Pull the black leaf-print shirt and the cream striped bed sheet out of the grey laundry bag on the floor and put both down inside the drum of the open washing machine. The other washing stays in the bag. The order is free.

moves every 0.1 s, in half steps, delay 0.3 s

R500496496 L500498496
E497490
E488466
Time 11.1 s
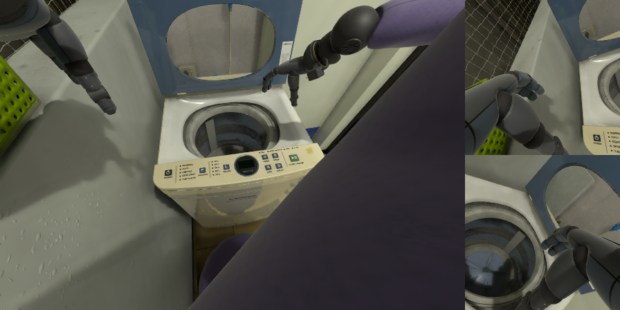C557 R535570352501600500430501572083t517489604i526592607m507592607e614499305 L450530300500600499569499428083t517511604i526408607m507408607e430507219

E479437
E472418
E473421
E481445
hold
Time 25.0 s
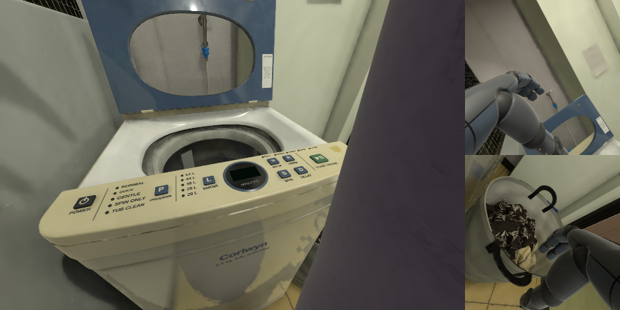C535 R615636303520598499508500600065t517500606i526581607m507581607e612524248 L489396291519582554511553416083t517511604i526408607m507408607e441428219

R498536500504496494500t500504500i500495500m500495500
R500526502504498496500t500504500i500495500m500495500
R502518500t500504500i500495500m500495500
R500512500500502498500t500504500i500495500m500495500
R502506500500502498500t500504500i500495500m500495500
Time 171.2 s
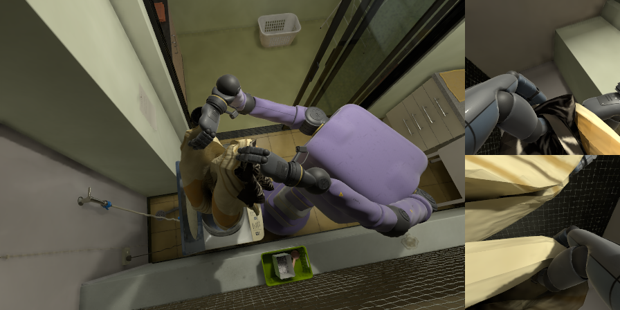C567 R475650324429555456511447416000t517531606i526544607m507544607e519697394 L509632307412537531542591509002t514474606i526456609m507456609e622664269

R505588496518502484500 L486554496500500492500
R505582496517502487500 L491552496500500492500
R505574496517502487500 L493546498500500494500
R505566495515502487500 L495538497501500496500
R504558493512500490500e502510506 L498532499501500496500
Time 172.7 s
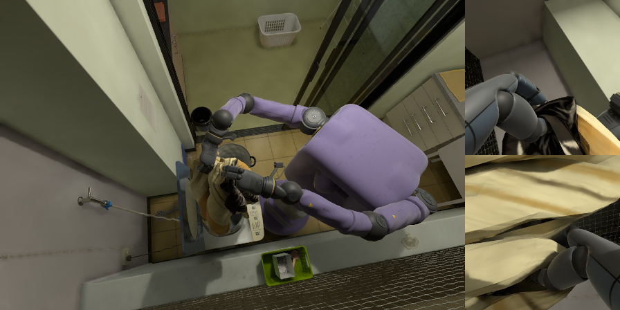C567 R475696321446582480499475403000t517531606i526544607m507544607e520711404 L499661305419549532554584507002t514474606i526457608m507457608e615678267

hold
hold
hold
hold
hold
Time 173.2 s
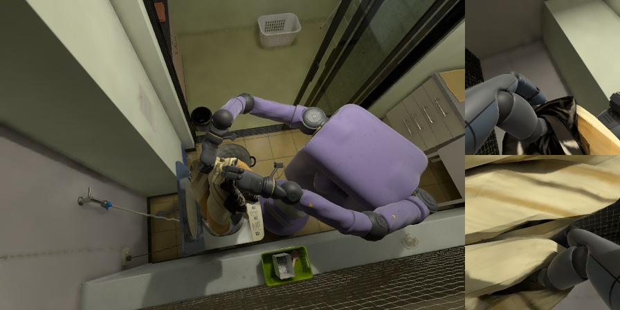C567 R475696321446582480499475403000t517531606i526544607m507544607e520710404 L499661305419549532554584507002t514474606i526457608m507457608e615678266

hold
hold
hold
hold
hold
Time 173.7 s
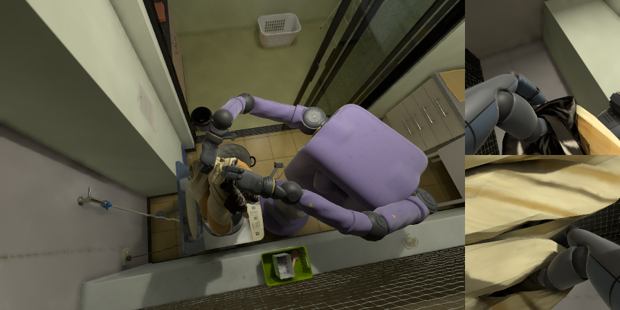C567 R475696321446582480499475403000t517531606i526544607m507544607e520710404 L499661305419549532554584507002t514474606i526457608m507457608e615678266

hold
hold
hold
hold
hold
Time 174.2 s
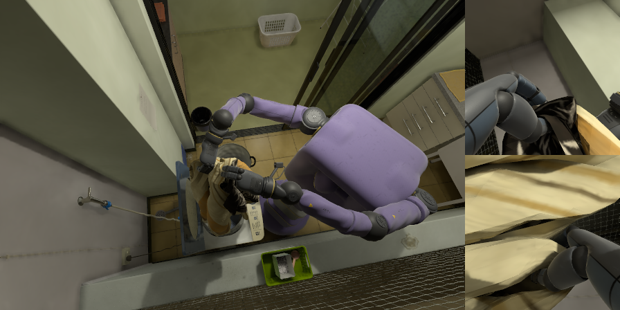C567 R475696321446582480499475403000t517531606i526544607m507544607e520710404 L499661305419549532554584507002t514474606i526457608m507457608e615678266

hold
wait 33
R505498503 L509500504500502500500
R504504505 L512502507499504498500
R503510510 L517508516498510494500
R502514514 L519510522496512493500e510474514
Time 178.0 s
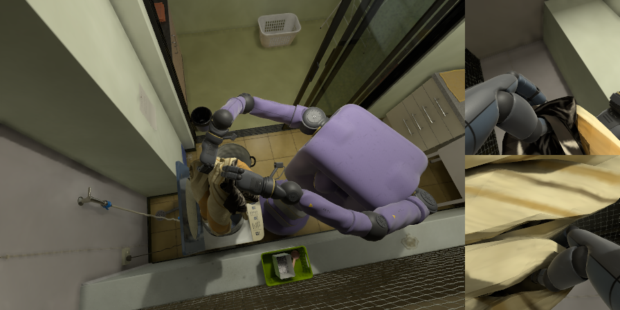C567 R475696321446582480499475403000t517531606i526544607m507544607e520710404 L499661305419549532554584507002t514474606i526457608m507457608e615678266

R502514514 L518510520496512493500e506480515
R503512512 L517508516498510494500i500525482e503488510
R502510508 L518506514498508494500e498504501
R502508508 L518506514498508494500
R501512510 L519510515498510494500
